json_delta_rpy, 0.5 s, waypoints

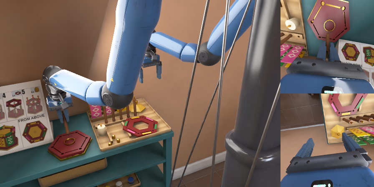R 554 -23 1004, 0 0 -100, 0 100 0, 94. L 496 436 933, 17 -1 -98, 6 100 -1, 14. Base. Camera -410 458 1450, 82 -36 -44, -42 -91 -5

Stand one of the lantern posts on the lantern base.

{"right": {"position": {"x": -0.2, "y": 0.1, "z": 0.1}}, "left": {"position": {"x": -24.3, "y": 71.3, "z": -7.4}, "rotation": {"roll": 0.3, "pitch": 0.1, "yaw": 0.1}, "grip": 0.00}, "base": {"forward": -0.1, "left": 0.1, "turn_left": 0.0}}
